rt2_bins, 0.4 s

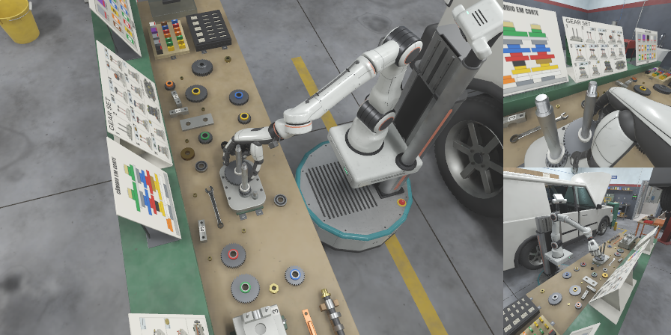R 660 112 900, 36 31 -88, 65 -76 0, 55, tips 21 14 177, 21 119 178, 9 62 106, -14 57 94, -30 56 85. Base. Camera 825 801 2060, -15 -50 -85, -96 28 1

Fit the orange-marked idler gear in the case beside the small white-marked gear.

0 114 109 157 128 128 128 151 128 128 128 128 128 128 128 128 128 128 128 128 128 128 128 128 128 128
